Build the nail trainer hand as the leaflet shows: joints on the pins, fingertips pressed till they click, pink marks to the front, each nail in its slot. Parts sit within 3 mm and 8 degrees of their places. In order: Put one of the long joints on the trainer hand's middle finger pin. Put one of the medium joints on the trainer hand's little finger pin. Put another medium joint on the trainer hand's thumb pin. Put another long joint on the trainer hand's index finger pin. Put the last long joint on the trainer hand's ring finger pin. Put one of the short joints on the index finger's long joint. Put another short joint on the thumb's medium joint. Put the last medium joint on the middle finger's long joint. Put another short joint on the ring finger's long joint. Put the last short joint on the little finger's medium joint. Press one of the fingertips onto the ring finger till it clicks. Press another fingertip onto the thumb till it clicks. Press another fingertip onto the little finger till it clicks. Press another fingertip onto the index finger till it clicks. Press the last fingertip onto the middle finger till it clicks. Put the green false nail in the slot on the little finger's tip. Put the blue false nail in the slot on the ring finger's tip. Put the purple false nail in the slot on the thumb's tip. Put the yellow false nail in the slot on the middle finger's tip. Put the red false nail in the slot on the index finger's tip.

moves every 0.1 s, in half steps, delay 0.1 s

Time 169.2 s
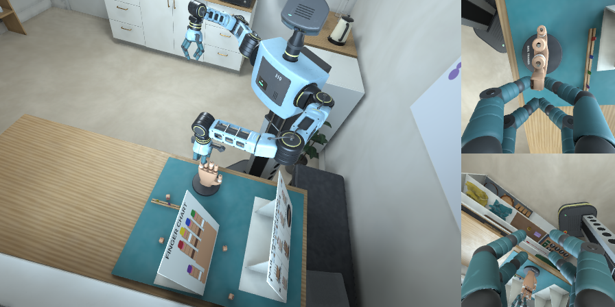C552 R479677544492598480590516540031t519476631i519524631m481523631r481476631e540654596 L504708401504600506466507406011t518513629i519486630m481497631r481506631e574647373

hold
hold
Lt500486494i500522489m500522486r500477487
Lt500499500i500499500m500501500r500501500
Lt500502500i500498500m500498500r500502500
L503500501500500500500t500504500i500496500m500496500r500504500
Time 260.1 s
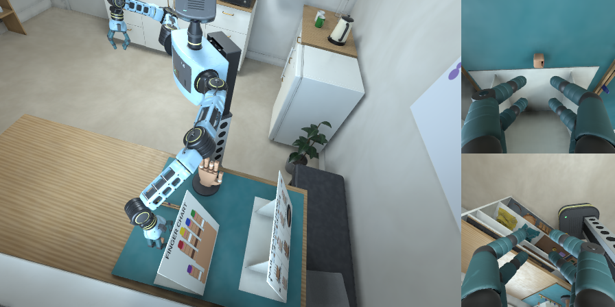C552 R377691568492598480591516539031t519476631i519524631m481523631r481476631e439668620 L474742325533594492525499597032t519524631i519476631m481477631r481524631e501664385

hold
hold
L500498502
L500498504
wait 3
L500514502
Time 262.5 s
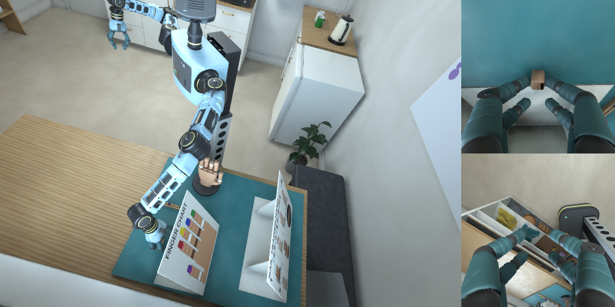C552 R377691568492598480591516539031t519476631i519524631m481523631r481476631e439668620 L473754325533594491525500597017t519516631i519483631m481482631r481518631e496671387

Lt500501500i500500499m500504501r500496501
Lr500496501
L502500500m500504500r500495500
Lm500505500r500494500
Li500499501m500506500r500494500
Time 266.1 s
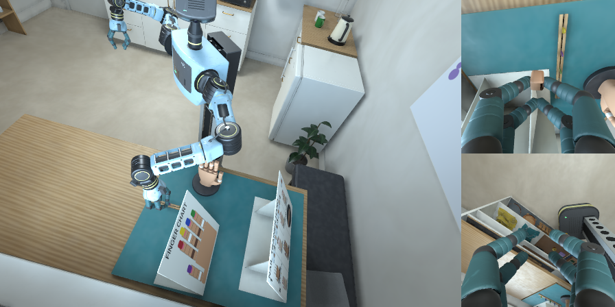C552 R377691568492598480591515539031t519476631i519524631m481523631r481476631e439668620 L467721354522597491533501594011t519512629i519485631m481495630r481504631e525655385

L472404622511516517500
L474402620511516517500
L476400618511514517500
L476400618513514517500i500540471
L477404610511512515500
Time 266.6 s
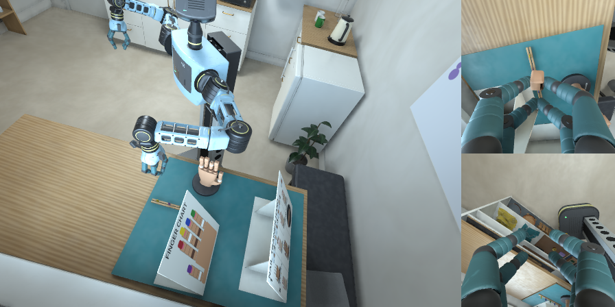C552 R377691568492598480591515539031t519476631i519524631m481523631r481476631e439668620 L460701380508600495543502590011t519512629i519485631m481495630r481504631e532654387

L480414599511510511500e488472499
L485432581507508507500e482466500
L489450561506506504500e482470500
L492468542e488482499
hold
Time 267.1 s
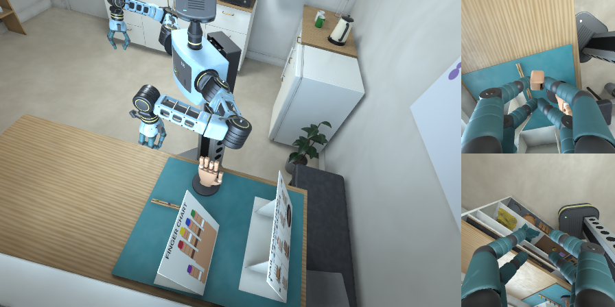C552 R377691568492598480591515539031t519476631i519524631m481523631r481476631e439668620 L456685398500600499549501587011t519512629i519485631m481495630r481504631e530648387

hold
hold
L504498500502500500500
hold
L502498502 B500500501
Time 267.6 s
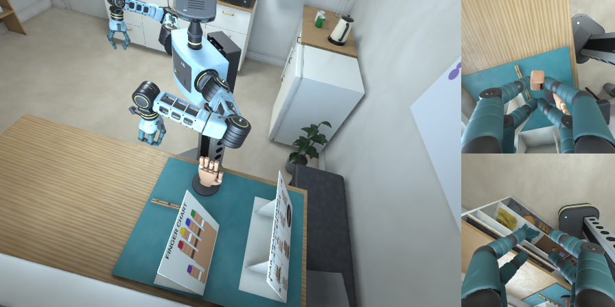C552 R377691568492598480591516539031t519476631i519524631m481523631r481476631e439668620 L456684400500600500549500587011t519512629i519485631m481495630r481504631e529647387

B500500508
B500500520
B500500535
B501500548
B501499559
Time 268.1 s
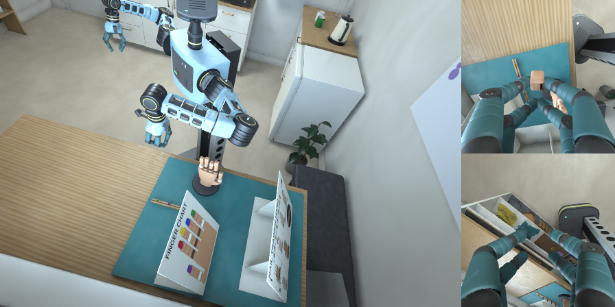C552 R373691559493598479587516546031t519476631i519524631m481523631r481476631e433668617 L464684397500600500543500590011t519512629i519485631m481495630r481504631e536647389

B500499567
B500500572
B501500574
B501500572
B501500568
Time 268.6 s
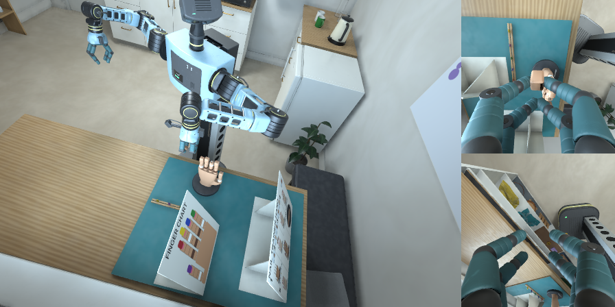C552 R365691526499598479573516567031t519476631i519524631m481523631r481476631e408668598 L494684393500600500518500598011t519512629i519485631m481495630r481504631e565647403

B500500560
B500499550
L502498504 B500499538
B500500524
Lt500476487i500541470
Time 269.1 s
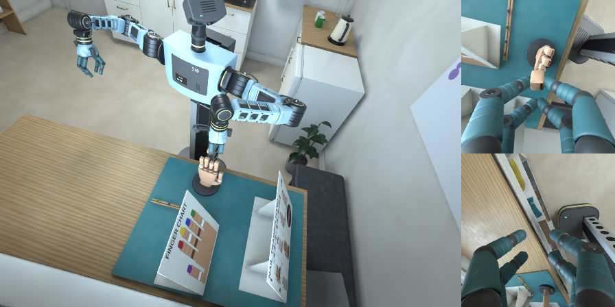C552 R365691501503598479559516579031t519476631i519524631m481523631r481476631e392668578 L517684395500600500499500600011t519512629i519485631m481495630r481504631e585647420

hold
hold
hold
hold
hold
E497501
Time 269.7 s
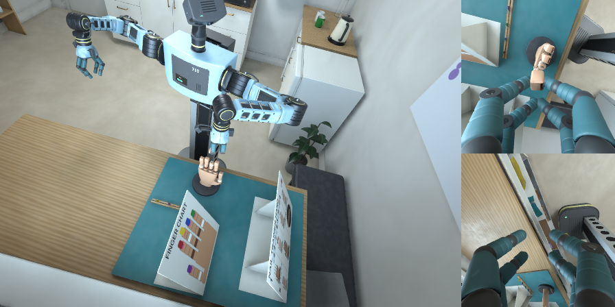C552 R365691500503598479558516580031t519476631i519524631m481523631r481476631e391668576 L517684395500600500499500600011t519512630i519485631m481495630r481504631e587647421

E479503
E449507
E418511
E400513
E403513
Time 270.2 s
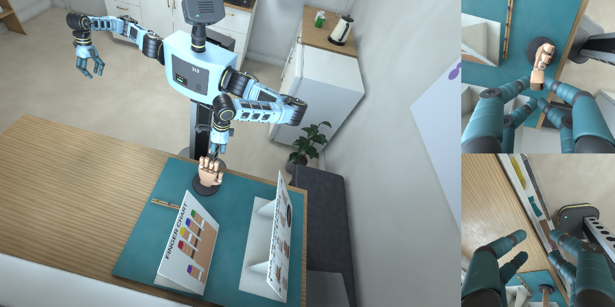C552 R365691501503598479558516580031t519476631i519524631m481523631r481476631e391668577 L517684395500600500499500600011t519512630i519485631m481495630r481504631e587647421

Lm500537468r500462466 E427510
Lm500536468r500463466
Lr500464467
Lm500535468
Lr500465467
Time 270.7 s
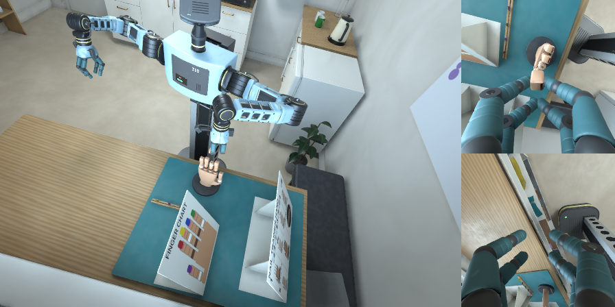C552 R365691500503598479558516580031t519476631i519524631m481523631r481476631e391668577 L517684395500600500499500600011t519512630i519485631m481495630r481504630e587647421

Lm500534469r500466468
Lm500533469r500467468
Lm500532470r500468469
L504492504m500533471r500467470
L506482506m500534472r500466471
L507484511500504498500i500541469r500465471
L511502515502510496500m500535472
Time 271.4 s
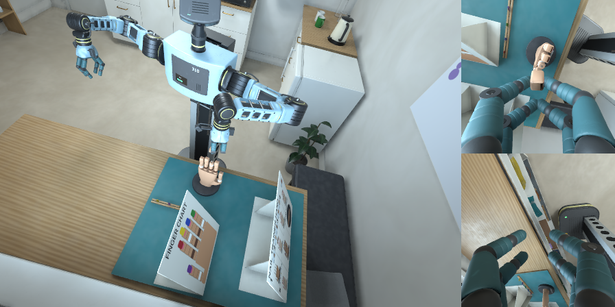C552 R365691500503598479558516580031t519476631i519524631m481523631r481476631e391668577 L518682395500600500499500600011t519512630i519485631m481495628r481504628e587647421

L511528515503522488500r500464471
L507556511500534478500m500536472
L502568504494542467500
L496568502485542461500r500463470
L494556502481536462500m500537471
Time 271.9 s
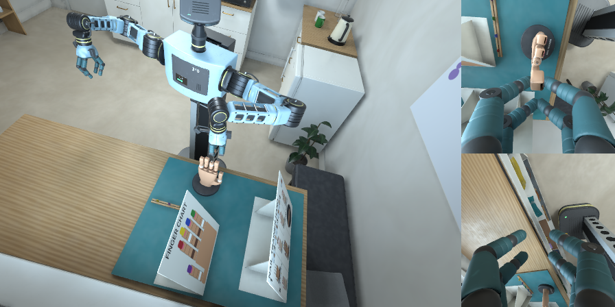C552 R365691501503598479558516580031t519476631i519524631m481523631r481476631e391668577 L519691397514599498519499598011t519512630i519485630m481495629r481504629e585647419

L496544504482528471500m500536471
L498530504487518481500m500538470r500462469
hold
hold
hold
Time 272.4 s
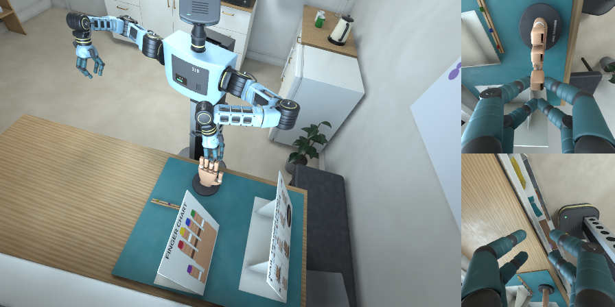C552 R364691501503598479558516580031t519476631i519524631m481523631r481476631e391668577 L518699397530594485535504594011t519512630i519485630m481495630r481504630e578646414

hold
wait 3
L504500502498500500500
hold
hold
hold
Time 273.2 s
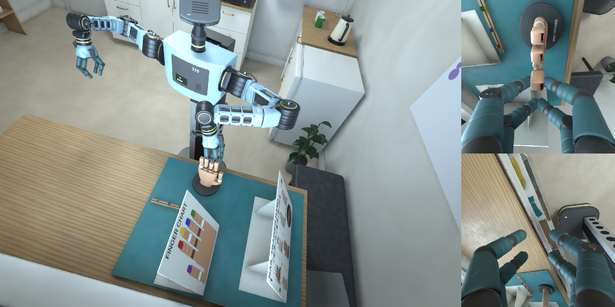C552 R365691501503598479558516580031t519476631i519524631m481523631r481476631e391668577 L519699397530594484535504594011t519512630i519485630m481495630r481504630e578646414

L500506500
L498512500
L498518500
L500518502e494498498
L502512502
hold
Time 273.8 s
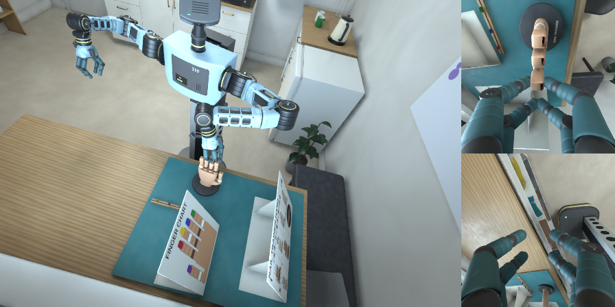C552 R364691501503598479558516580031t519476631i519524631m481523631r481476631e391668577 L518701397530594484535504594011t519512630i519485630m481495630r481504630e578646413

hold
hold
L502506500
L502512500502500502500
L504516500
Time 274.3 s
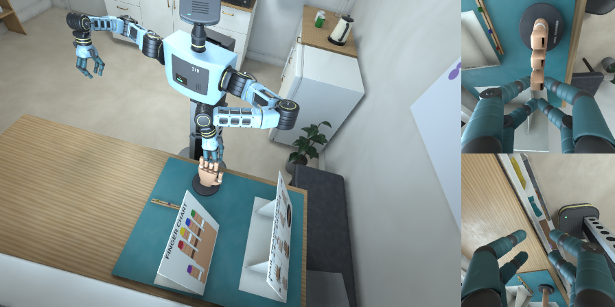C552 R365691501503598479558516580031t519476631i519524631m481523631r481476631e391667577 L518702397530594484535505594011t518512630i519485630m481495630r481504630e578646414

L504520500
L504520502
L502520502
hold
hold
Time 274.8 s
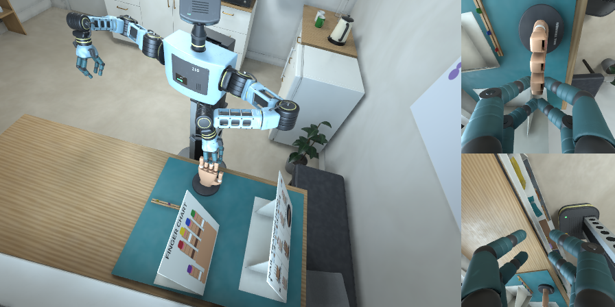C552 R364691501503598479558516580031t519476631i519524631m481523631r481476631e391667577 L518705396529595485534505594011t518512630i519486630m481495630r481504630e578647414

L502506502
L502502502
L502498502
L502496502
L502496502
hold
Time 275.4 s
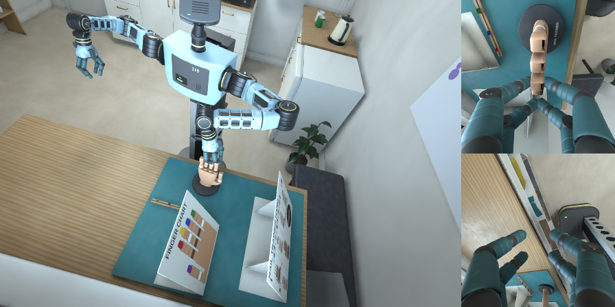C552 R365691500503598479558516580031t519476631i519524631m481523631r481476631e391667577 L518704396529595485535504594011t518513630i519486630m481495630r481504630e578647414

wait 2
Lt500481491i500533479m500531479r500469478
Lt500493498i500513495m500511495r500488495
Lt500501500i500499500m500499500r500501500
Lt500503500i500497500m500497500r500503500
Lt500505499i500495499m500495499r500505499
Lt500512500i500489500m500485500r500516500
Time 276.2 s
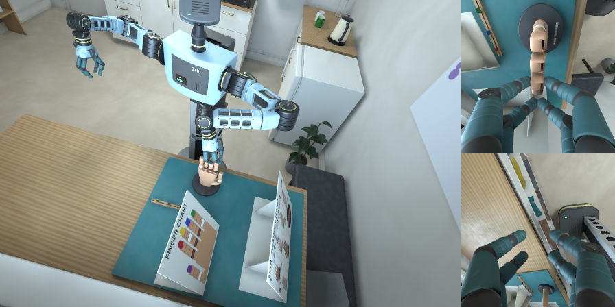C552 R365691501503598479558516580031t519476631i519524631m481523631r481476631e391667577 L518704397529594485535504594016t518515630i519483631m481492631r481506631e578647414

Lt500510500r500516500
Lt500505501i500496501m500488501
Lr500507500
Li500502500m500497500
L502496500m500498500
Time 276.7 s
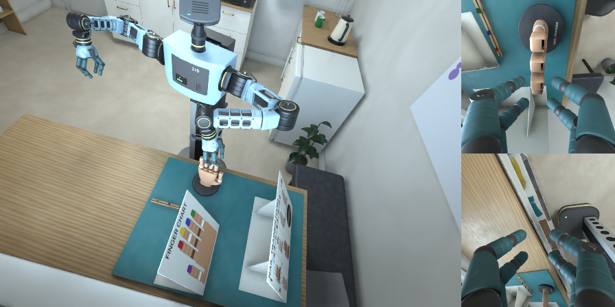C552 R365691501503598479558516580031t519476631i519524631m481523631r481476631e391667577 L518704397529594485535504594034t518525631i519475631m481478631r481522631e578647414

L502482500
L502466502
L495458508500498500500
L485460517500492500500
L466466529502472502500
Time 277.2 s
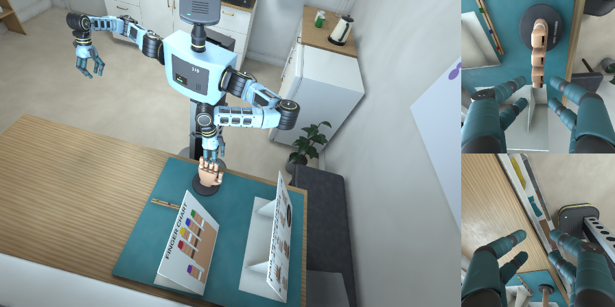C552 R365691501503598479558516580031t519476631i519524631m481523631r481476631e391667577 L518700397529595485534504594032t518524631i519476631m481476631r481524631e578646414

L447474542504448504500e446464478
L426482550503424508500
L412492553501408510500
L404506543501400510500
L405524529501396512500
